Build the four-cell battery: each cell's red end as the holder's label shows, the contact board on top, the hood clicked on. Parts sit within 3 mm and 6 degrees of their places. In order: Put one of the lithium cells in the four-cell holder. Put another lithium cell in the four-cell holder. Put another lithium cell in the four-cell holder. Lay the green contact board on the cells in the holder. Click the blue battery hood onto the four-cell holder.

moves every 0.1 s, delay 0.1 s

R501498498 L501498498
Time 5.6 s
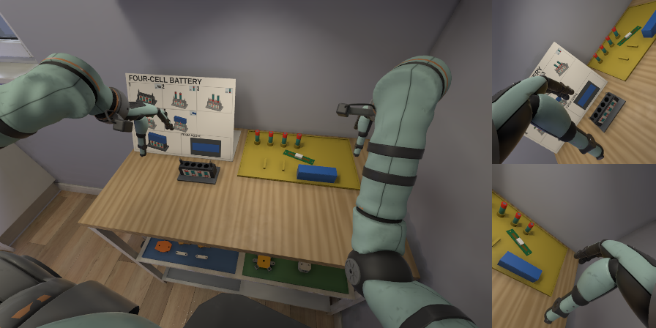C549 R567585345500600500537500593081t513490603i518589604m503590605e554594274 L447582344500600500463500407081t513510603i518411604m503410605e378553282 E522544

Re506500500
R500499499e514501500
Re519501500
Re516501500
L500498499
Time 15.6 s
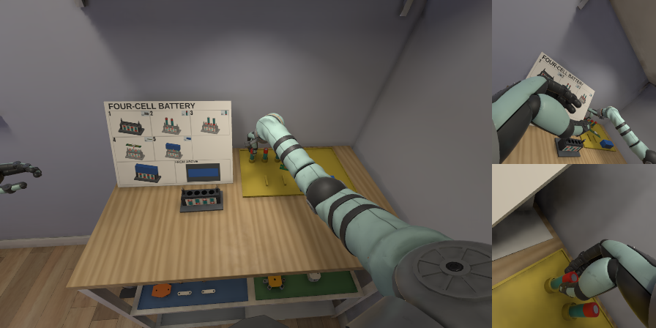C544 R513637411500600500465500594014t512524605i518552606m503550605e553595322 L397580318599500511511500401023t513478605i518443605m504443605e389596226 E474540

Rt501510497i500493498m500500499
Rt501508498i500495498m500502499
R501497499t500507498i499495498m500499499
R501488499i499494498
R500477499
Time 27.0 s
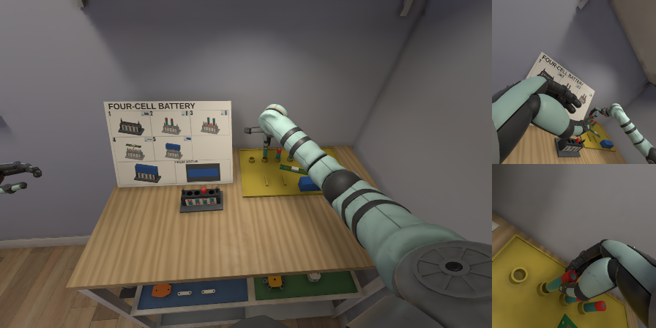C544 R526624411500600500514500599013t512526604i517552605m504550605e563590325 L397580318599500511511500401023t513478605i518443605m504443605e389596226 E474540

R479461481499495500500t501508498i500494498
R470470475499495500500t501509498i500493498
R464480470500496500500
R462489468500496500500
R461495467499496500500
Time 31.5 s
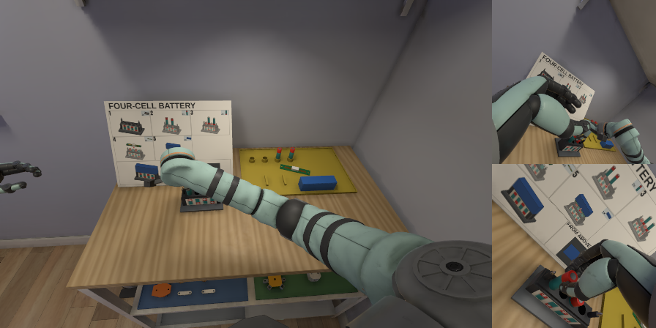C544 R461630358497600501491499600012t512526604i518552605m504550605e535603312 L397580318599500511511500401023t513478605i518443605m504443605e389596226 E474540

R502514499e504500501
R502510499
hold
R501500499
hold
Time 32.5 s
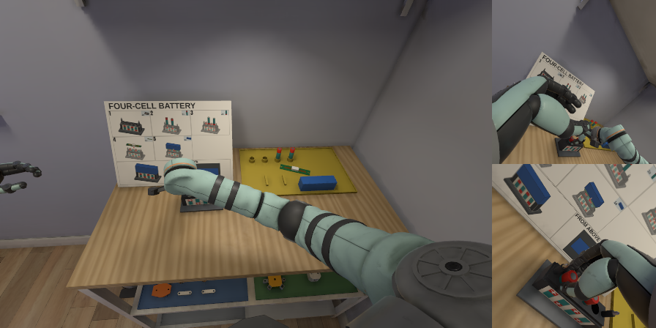C544 R461636358497600501491499600013t512525605i518552606m504550605e536604312 L397580318599500511511500401023t513478605i518443605m504443605e389596226 E474540

R502488499t500498500i500502500m500503500
R503477500t500498500i500503500m500503500
R507465503500502500500t500496500i500504500m500504500
R514460508500503500500t500498500m500505500
R527471517500504499500e511493510
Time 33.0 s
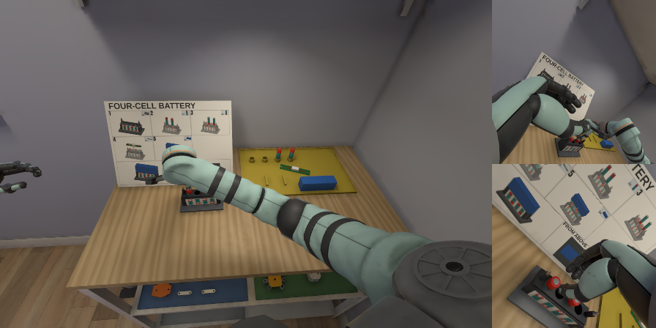C544 R464623360497600501493499600022t512522605i518556606m504555605e535602313 L397580318599500511511500401023t513478605i518443605m504443605e389596226 E474540

R540485526500504499500t501500500e524494512
R546494531500504500500e530496511 L502498500
R547498531500504500500e531496509
R547498530500504499500e530494508
R547499530500504499500e529492507
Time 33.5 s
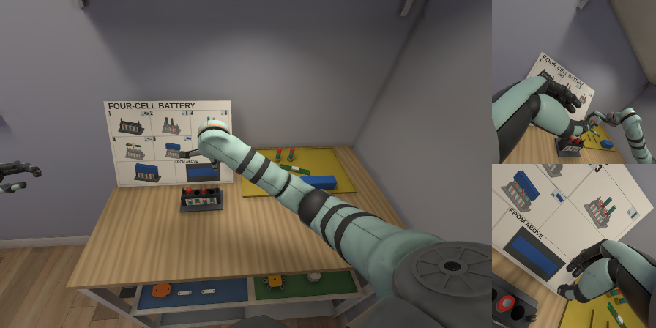C544 R487619376498600501501499600023t513521605i518557606m504557605e551600318 L397580318599500511511500401023t513478605i518443605m504443605e389596226 E474540

R546499530500504499500e528492506
R546499530500504499500e526491506
R546499530500504500500e524490505
R546498530500504500500e522488505
R546498530500504499500
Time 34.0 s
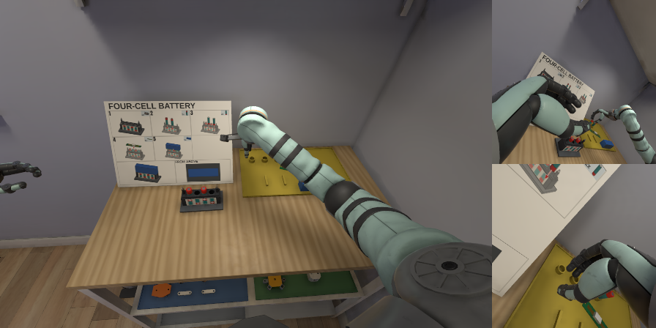C544 R512619393499600500508500600023t513521605i518557606m504557605e566595321 L397580318599500511511500401023t513478605i518443605m504443605e389596226 E474540

R546499530500504499500
R546499530501504500500
R545500529501504500500
R540508525500504499500
R532516520500503499500
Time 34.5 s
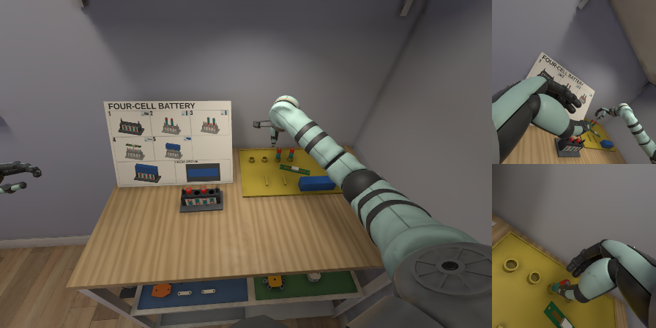C544 R536621410499600499515501599023t513521605i518557606m504557605e572588324 L397580318599500511511500401023t513478605i518443605m504443605e389596226 E474540

R519518512
R508516504
R502509499
R500502498
hold
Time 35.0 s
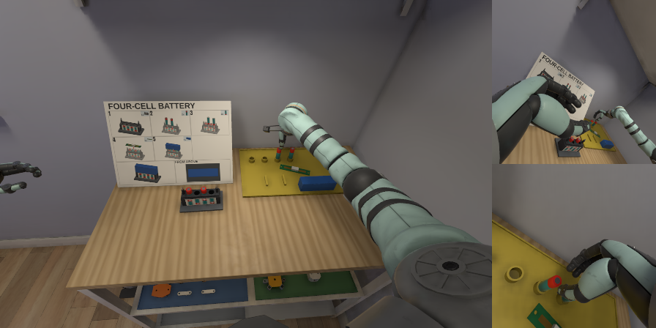C544 R542629413500600500516501599023t513521605i518557606m504557605e572588324 L397580318599500511511500401023t513478605i518443605m504443605e389596226 E474540

hold
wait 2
R499498499
R498498498
hold
hold
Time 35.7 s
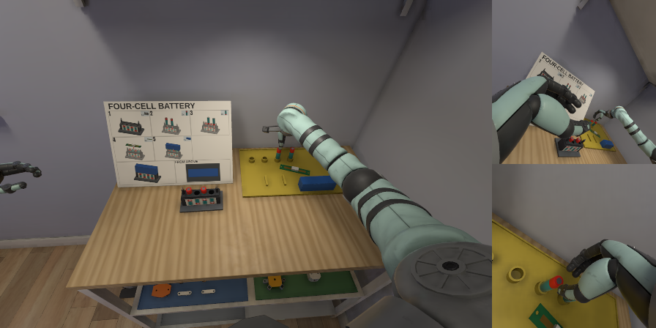C544 R541629413500600500516500599023t513521605i518557606m504557605e572589324 L397580318599500511511500401023t513478605i518443605m504443605e389596226 E474540

hold
R499507499
R498516499
R499518499
R500515499
R500508499
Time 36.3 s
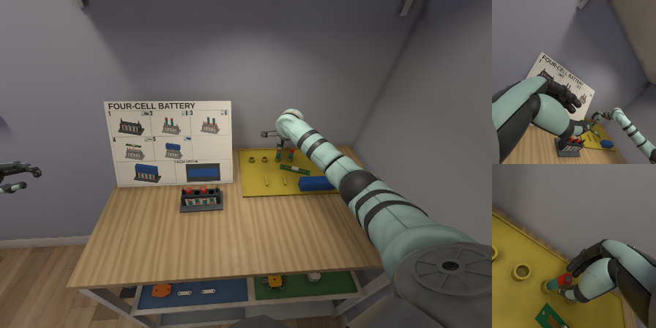C544 R540636413500600499517501599023t513521605i518557606m504557605e570590323 L397580318599500511511500401023t513478605i518443605m504443605e389596226 E474540

hold
hold
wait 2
Rt500504500i500496500m500497500
Rt500506500i500494500m500495500
Ri500494500m500495500
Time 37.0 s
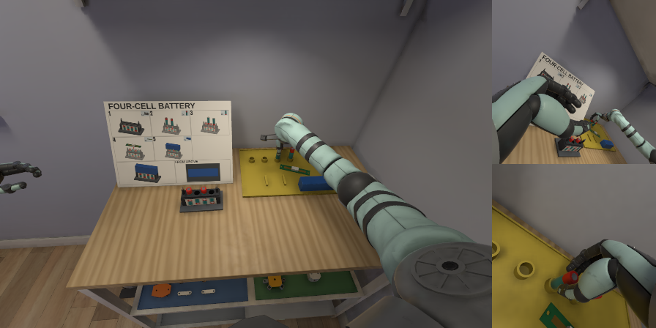C544 R540637413500600500516500599018t513524605i518555606m504555605e570591323 L397580318599500511511500401023t513478605i518443605m504443605e389596226 E474540

Rt500505500i500494500m500495500
Rt500500499i500498500m500494500
Ri500499499m500497499
Rt500506498i500495498m500499499
Rt501512497i499493498
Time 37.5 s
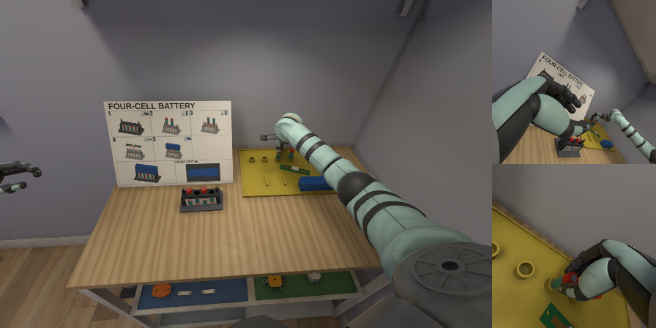C544 R540637413500600500516500599014t513524604i518551605m503551605e570591323 L397580318599500511511500401023t513478605i518443605m504443605e389596226 E474540

R501496498t501510498i499495499 L502499499
R501488498m500498499 L509501502
R500478499500500501500i500494498 L517503506
R500472498501499507500 L527505511
R501470496501498514500t500507498 L535508515
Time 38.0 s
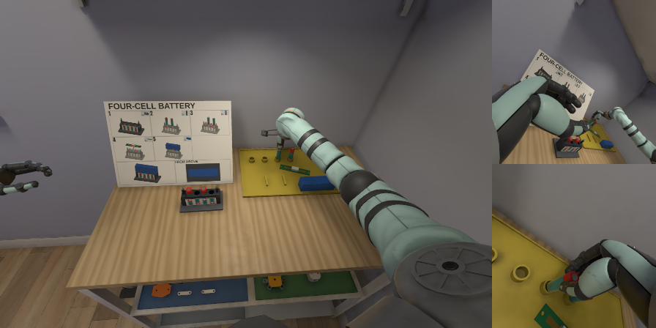C544 R540629413495600500516500599012t513527604i518551606m503552605e573590323 L404582321599500511511500401023t513478605i518443605m504443605e391599227 E474540

R500470494500498518500e519495497 L541510517
R498472492500498519500t501509498i499494498m500497499 L544510519
R495474489501497519500i499493498m500496499 L544510519
R492477486501497519500t501510497m500496498 L544511519
R490480482500497519500 L543511518
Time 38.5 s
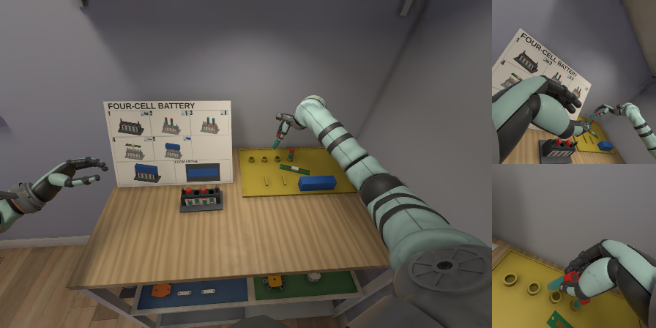C544 R537615408462593501511504599011t513527605i518550606m503551605e583590319 L427589332599500511511500401023t513478605i518443605m504443605e401606234 E474540

R488483480500497519500 L543511518
R485486477500498519500 L543510519
R483489474500498519500 L543510519
R481492472501497519500 L543511518
R480494471501497519500 L543511518
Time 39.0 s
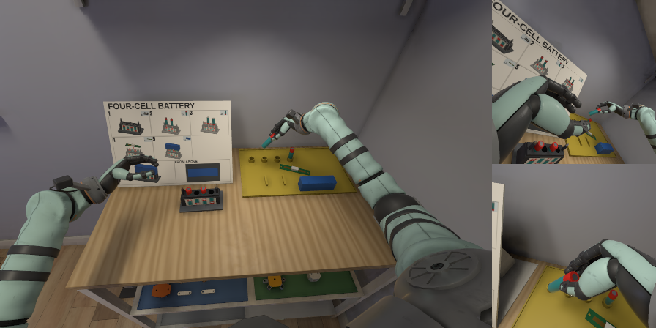C544 R527608396433574499504505600011t512527604i518550606m503551605e589598310 L452595344599500511511500401023t513478605i518443605m504443605e413609243 E474540

R479495470500497519500 L543510519e524499519
R478496470500497519500 L542510518e521496519
R478496470500497519500 L538510516e521496518
R478496470500497519500 L533509514
R479495470501497519500 L525506510
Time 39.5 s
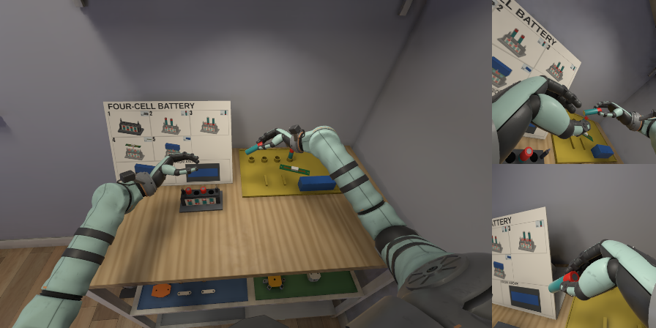C544 R515606380411546495497505600011t512527604i518550606m503551605e588610297 L474602354599500510510500401023t513478605i518443605m504443605e426608253 E474540

R479496470501497519500e485524474 L516503506
R478496470500497519500e482523473 L507500502
R478495471501497519500e481521474
R479496472501497518500
R481496475500498516500 L499499499
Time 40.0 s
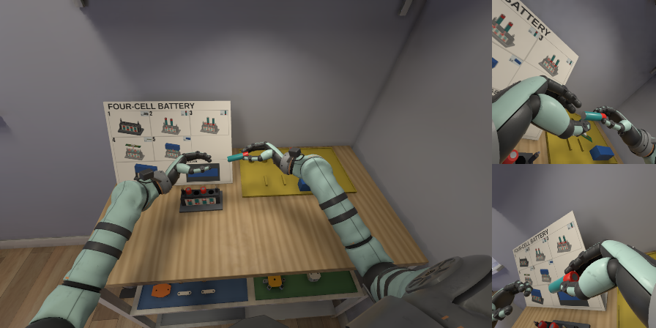C544 R503603364401513491491502600011t512527604i518550606m503551605e580622282 L478603356599500511511500401023t513478605i518443605m504443605e429608255 E474540

R486496481500498512500
R491498487501498508500
R495498493
hold
hold
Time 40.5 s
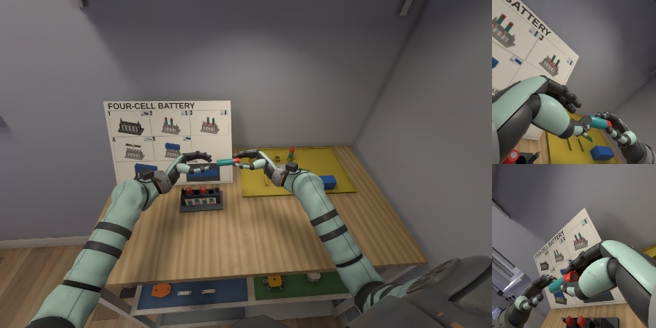C544 R499602359401500489489500599011t512527604i518550606m503551605e575625277 L478603356599500511511500401023t513478605i518443605m504443605e429608256 E474540

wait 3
L499498498
hold
L499498498
hold
hold
L504500498501499497500
L509501498501499495500
L514501499500500495500
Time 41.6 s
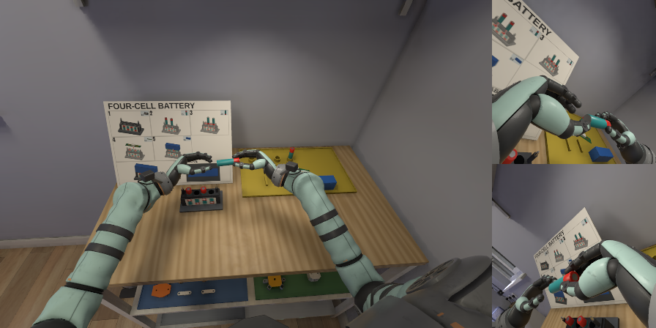C544 R499602359401500489489500599011t512527604i518550606m503551605e576625277 L480603356599496512512500401023t513478605i518443605m504443605e432609255 E474540

L516500499500500496500
L515499499
L512498500
hold
L501498498
